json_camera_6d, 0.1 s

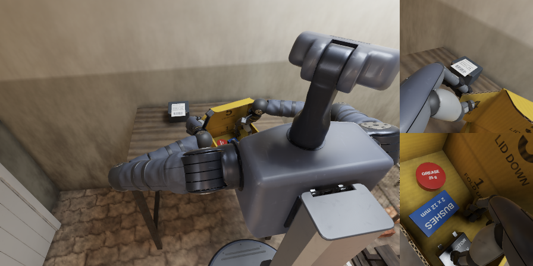R 230 20 1194, 21 82 53, -67 -28 69, 64, tips 15 8 124, 24 90 125, 6 86 125, -10 40 66, -21 39 60. L 10 -57 1075, 43 -15 89, 85 40 -34, 0, tips 14 -40 124, 22 -52 126, 6 -54 125, -10 -43 56, -22 -42 51. Base. Camera 873, -4 -72 -69
{"right": {"position": [0.230, 0.020, 1.194], "rotation": [-0.716, 0.501, -0.486, -0.665, -0.278, 0.693], "gripper": 0.064, "thumb": [0.015, 0.008, 0.124], "index": [0.024, 0.090, 0.125], "middle": [0.006, 0.086, 0.125], "ring": [-0.010, 0.040, 0.066], "little": [-0.021, 0.039, 0.060]}, "left": {"position": [0.010, -0.057, 1.075], "rotation": [0.304, -0.904, -0.301, 0.853, 0.399, -0.338], "gripper": 0.000, "thumb": [0.014, -0.040, 0.124], "index": [0.022, -0.052, 0.126], "middle": [0.006, -0.054, 0.125], "ring": [-0.010, -0.043, 0.056], "little": [-0.022, -0.042, 0.051]}, "base": [0.000, 0.000, 0.000]}

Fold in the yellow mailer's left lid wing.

{"right": {"position": [0.234, 0.034, 1.205], "rotation": [-0.715, 0.501, -0.487, -0.665, -0.274, 0.695], "gripper": 0.049, "thumb": [0.019, 0.026, 0.123], "index": [0.025, 0.089, 0.125], "middle": [0.006, 0.086, 0.125], "ring": [-0.010, 0.040, 0.066], "little": [-0.021, 0.039, 0.060]}, "left": {"position": [0.028, -0.053, 1.074], "rotation": [0.267, -0.921, -0.284, 0.884, 0.352, -0.307], "gripper": 0.000, "thumb": [0.015, -0.046, 0.122], "index": [0.022, -0.048, 0.124], "middle": [0.006, -0.051, 0.123], "ring": [-0.010, -0.042, 0.056], "little": [-0.022, -0.041, 0.051]}, "base": [0.000, 0.000, 0.000]}
